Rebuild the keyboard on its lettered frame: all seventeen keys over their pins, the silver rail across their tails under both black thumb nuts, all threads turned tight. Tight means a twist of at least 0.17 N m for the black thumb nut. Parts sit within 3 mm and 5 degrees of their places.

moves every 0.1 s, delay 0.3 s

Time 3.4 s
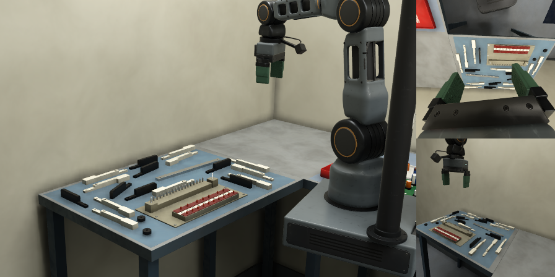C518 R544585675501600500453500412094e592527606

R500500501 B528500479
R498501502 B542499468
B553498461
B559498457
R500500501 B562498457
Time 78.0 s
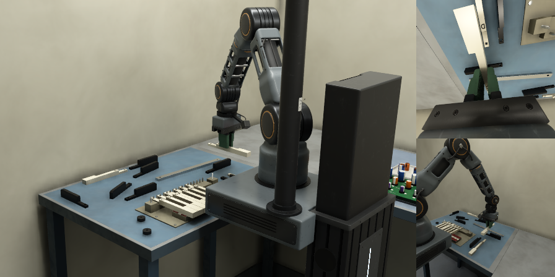C518 R514656727501600501434501425011e536542675

R484500444
R488501445
R492503447
R497511452
R500520459
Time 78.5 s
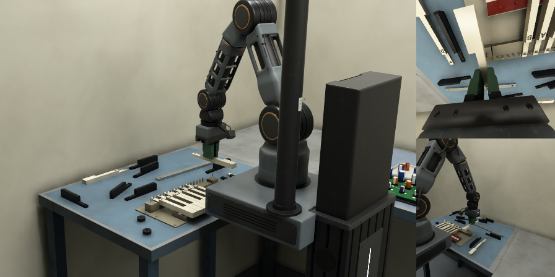C518 R502656697501600501434501425011e531536660

R501525472
R501524483
R501515492499500500500
hold
R500500500
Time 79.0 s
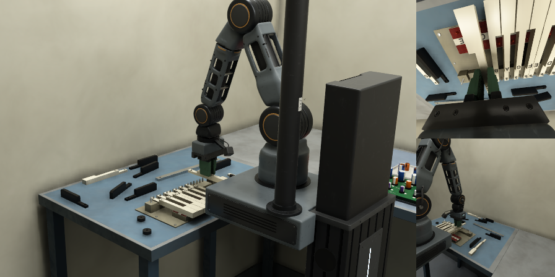C518 R501663675500600501434501425011e527535654

hold
R500500500
R500502500
R499503501501499500500
R499504501
R500504500
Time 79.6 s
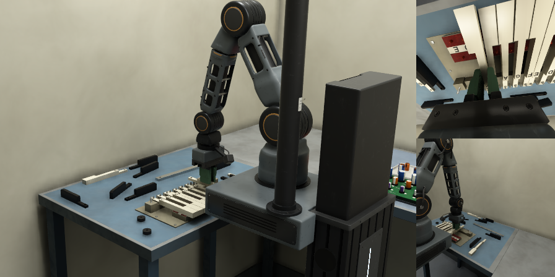C518 R501667673500600500434500425011e523537656

R501505500
R500504500
R499504500500501500500
R500504500
R500505500
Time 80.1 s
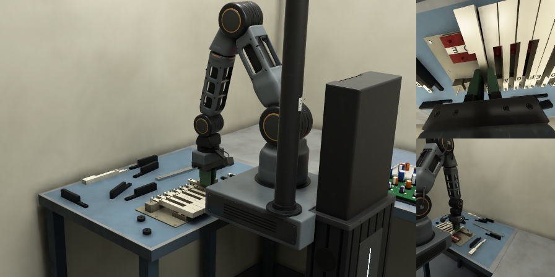C518 R501669673500600501434501425011e521538657

R500504500
R500503500
hold
hold
hold
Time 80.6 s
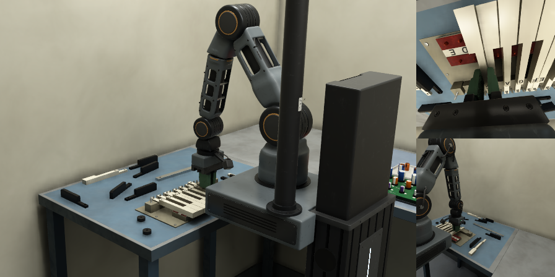C518 R501672673501600501434501425011e519540659

R500500500500500500510
R500500500500500500505
hold
hold
hold
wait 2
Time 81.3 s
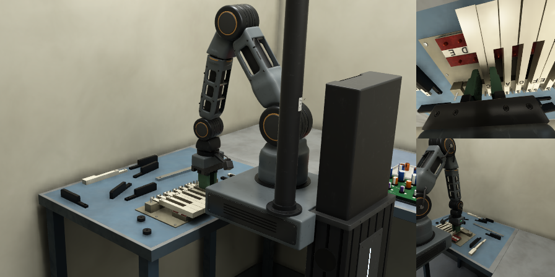C518 R501672673500600501434501425021e519540659

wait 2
R502494505
R506489512500500500510
R512486524
R518488534
R525492543
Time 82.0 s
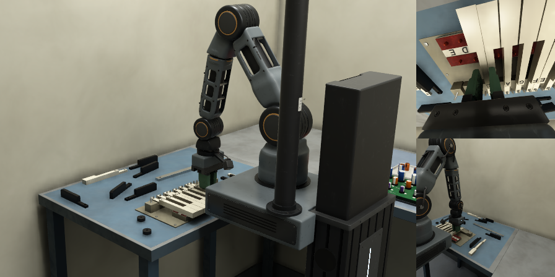C518 R501671674500600501434501425016e520540659

R532497546
R539500547
R544502544
R544508537
R541514530
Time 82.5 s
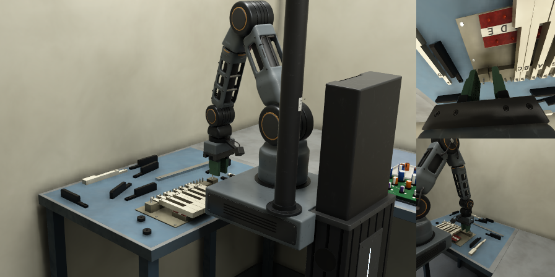C518 R511666692500600500434500425026e531538665

R530518521
R519518513
R509512505500500500500
hold
hold
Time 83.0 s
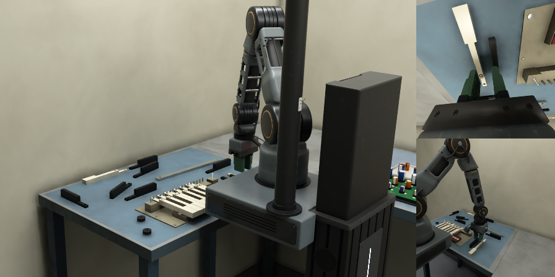C518 R531671710500600500434500425026e541543678

R500500500
R500502500
R502509499
R503516498
R502516499
